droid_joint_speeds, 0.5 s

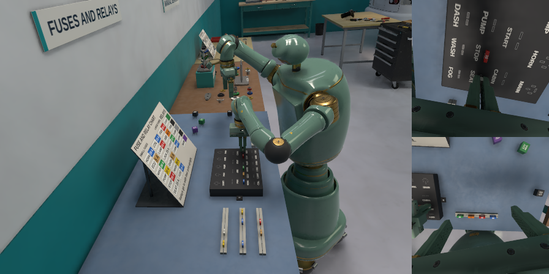R joints 142 30 -95 106 -93 117 -142, 421 -100 258, 0 0 -100, 0 -100 0, 110. L joints 92 37 -73 125 134 -129 27, 417 127 59, 0 -1 -100, 96 -27 0, 4. Torso joints 213. Base. Camera 724 1247 765, -11 -87 -48, -98 17 -8

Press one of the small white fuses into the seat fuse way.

[0.00, 0.00, 0.00, 0.00, 0.00, 0.00, 0.00, 0.00, 0.08, 0.00, -0.01, 0.00, 0.08, 0.00, 0.02, 1.00, 0.000, 0.000, 0.000, 0.000]
